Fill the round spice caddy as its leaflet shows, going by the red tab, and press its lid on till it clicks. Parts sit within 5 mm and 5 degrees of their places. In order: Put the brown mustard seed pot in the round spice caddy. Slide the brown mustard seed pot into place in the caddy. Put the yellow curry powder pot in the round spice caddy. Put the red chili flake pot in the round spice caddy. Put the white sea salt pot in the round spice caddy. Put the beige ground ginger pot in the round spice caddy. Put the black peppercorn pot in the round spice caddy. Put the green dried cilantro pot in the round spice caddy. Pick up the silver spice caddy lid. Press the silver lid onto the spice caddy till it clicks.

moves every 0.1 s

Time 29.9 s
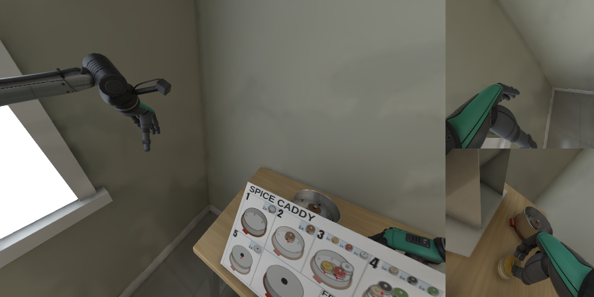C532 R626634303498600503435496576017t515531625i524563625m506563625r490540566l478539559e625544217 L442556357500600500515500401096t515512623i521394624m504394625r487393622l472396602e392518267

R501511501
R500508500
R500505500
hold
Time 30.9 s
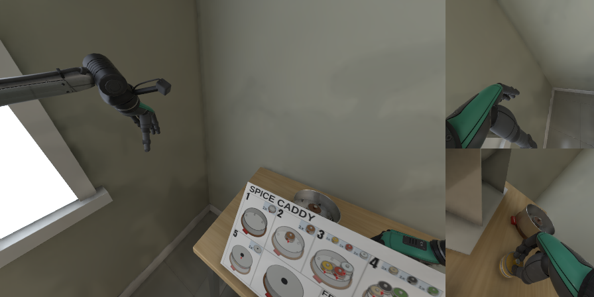C532 R626637303498600503435496576011t515533625i524559626m506560625r490540566l478539559e625545218 L442556357500600500515500401096t515512623i521394624m504394625r487393622l472396602e392518267

Rt500506500i500494500m500495500
Rt500506500i500494500m500495500
R500501500t500503499i500498499m500499500
Rt500506497i499498498m500499498r500501498l501500499
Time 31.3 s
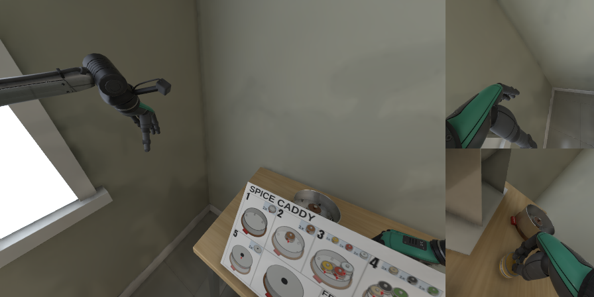C532 R626637303498600503435496576006t515535626i524555626m507557626r490540566l478539559e625545218 L442556357500600500515500401096t515512623i521394624m504394625r487393622l472396602e392518267

R500500500r500500497l501500497
R499491501500499500500r500500497
R498479502500497500500t501505499r500500497l500500498
R492468508500492500500
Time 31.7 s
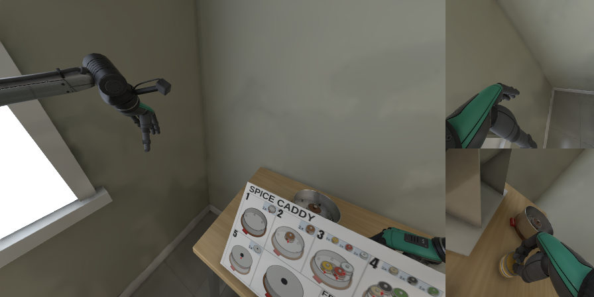C532 R625633304498600503433496574006t515536624i524556625m507558625r490540562l479539556e625544217 L442556357500600500515500401096t515512623i521394624m504394625r487393622l472396602e391518267

R486463515500487500500r500501498l500501498
R479463523500484500500
R475465529499484500500
R472466533499487500500
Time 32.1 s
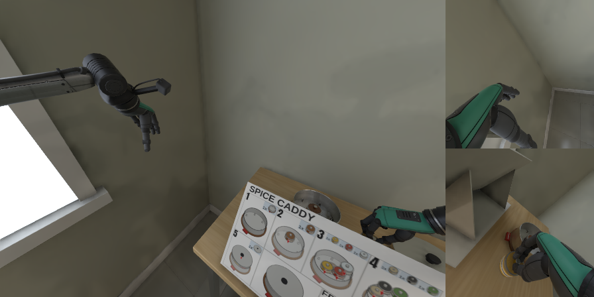C532 R618618313497600503419496559006t515536624i524556625m507558625r490541561l479540554e626542224 L442556357500600500515500401096t515512623i521394624m504394625r487393622l472396602e392518267

R470470534500492501500
R466484534500499501500
R463498534500504500500
R465506531500507500500
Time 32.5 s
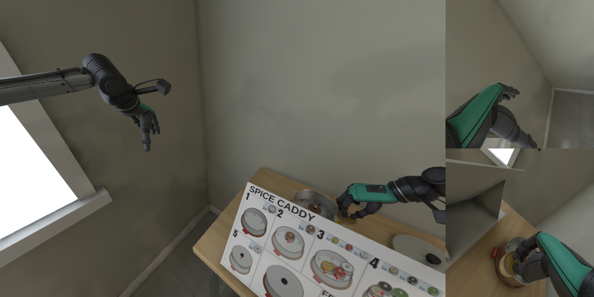C532 R604611327497600502417496555006t515536624i524556625m507558625r490541561l479540554e628541236 L442556357500600500515500401096t515512623i521394624m504394625r487393622l472396602e392518267

R470508527501507500500
R478509520501505500500
R486508513501503500500
R493505506
